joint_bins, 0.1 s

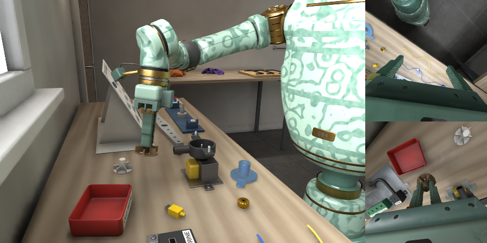R joints 74 28 -64 82 101 -115 -53, 575 -172 147, 16 3 -99, -66 -74 -13, 17. L joints 97 63 -70 135 156 -133 124, 319 249 286, -1 0 -100, -1 100 0, 110. Torso joints 369. Base. Camera 847 328 366, -57 -77 -30, -81 59 0

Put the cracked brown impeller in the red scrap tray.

128 117 131 103 111 145 118 0 128 128 128 128 128 128 128 255 128 128 128 128
